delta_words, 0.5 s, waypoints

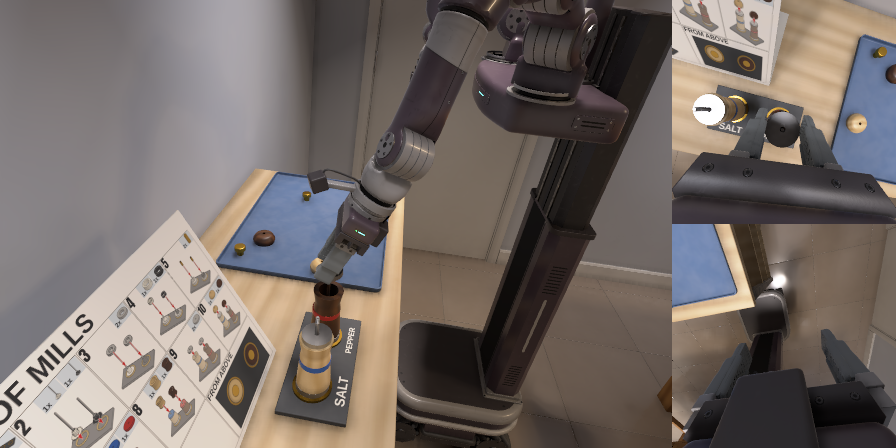R 287 367 1285, 0 100 0, 16 0 99, 94. L 16 415 549, -42 91 3, 7 0 100, 43. Base. Camera 1431, 4 52 85, 100 -8 0

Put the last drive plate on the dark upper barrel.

R right 0 tipaway 0 L left 1 down 7 away 1 tipaway 0 close 10 B500500500
